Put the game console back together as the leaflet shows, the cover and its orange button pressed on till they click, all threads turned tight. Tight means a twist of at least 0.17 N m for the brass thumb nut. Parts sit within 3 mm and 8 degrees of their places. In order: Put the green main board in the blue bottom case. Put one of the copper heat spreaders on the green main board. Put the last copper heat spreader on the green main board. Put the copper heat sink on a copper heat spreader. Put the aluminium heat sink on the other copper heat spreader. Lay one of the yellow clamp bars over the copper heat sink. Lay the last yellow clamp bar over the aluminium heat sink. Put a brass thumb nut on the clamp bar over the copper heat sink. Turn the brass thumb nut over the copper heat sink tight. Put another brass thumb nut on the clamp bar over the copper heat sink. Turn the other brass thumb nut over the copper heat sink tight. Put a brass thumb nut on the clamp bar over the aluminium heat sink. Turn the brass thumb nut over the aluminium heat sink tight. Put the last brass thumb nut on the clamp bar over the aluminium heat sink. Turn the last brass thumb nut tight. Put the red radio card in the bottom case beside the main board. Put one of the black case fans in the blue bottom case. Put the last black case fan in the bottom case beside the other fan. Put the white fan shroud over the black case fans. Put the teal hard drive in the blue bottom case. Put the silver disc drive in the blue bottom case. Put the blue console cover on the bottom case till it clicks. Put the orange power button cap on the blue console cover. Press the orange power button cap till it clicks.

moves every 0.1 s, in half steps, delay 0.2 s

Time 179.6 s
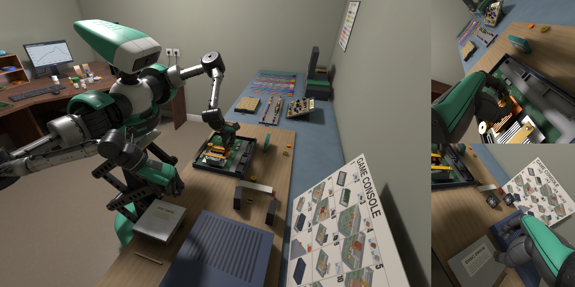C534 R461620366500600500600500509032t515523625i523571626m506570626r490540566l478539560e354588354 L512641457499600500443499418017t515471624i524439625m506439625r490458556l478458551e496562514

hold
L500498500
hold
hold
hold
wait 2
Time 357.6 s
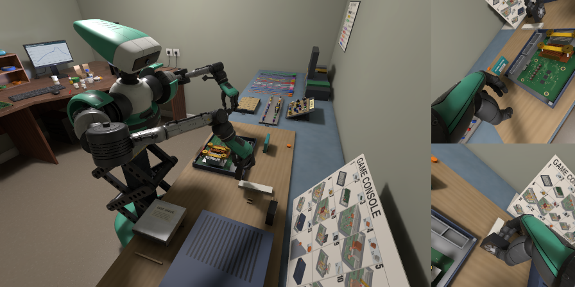C534 R523630413495600507595507471020t515530624i524565625m506565625r490543556l478541551e435573362 L515621517500600500429500570032t515477624i524430625m506430625r490460566l479461560e444599592

R510510569e539498544
R508520546
R504526525
R501520510
hold
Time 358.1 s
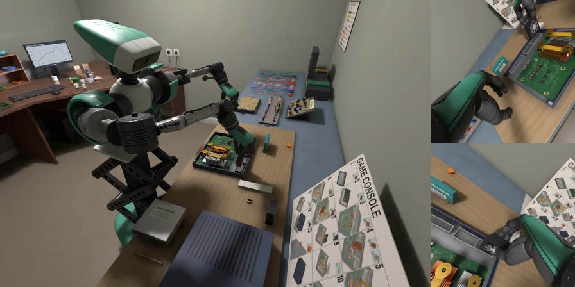C534 R526633433493599510593510465020t515530624i524565625m506565625r490543556l478541551e447573374 L515621517500600500429500570032t515477624i524430625m506430625r490460566l479461560e445599592

hold
hold
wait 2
R501502498498500499500
R501506498497500498500
R501508498497500498500
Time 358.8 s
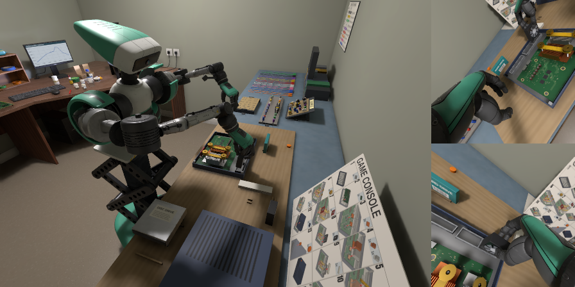C534 R526636434493599510593510465020t515530624i524565625m506565625r490543556l478541551e448574375 L515621517500600500429500570032t515477624i524430625m506430625r490460566l479461560e445599592

R500510500
R500510500t501515495m500491496
hold
R498504499
R497504501
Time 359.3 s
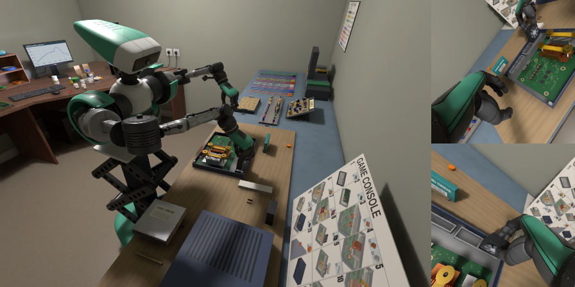C534 R526638434494600508593508465020t515530624i524565625m507565625r490543556l478541551e448575375 L515621517500600500429500570032t515477624i524430625m506430625r490460566l479461560e445599592

R499504502
R500502500
R500504500
hold
R500498500
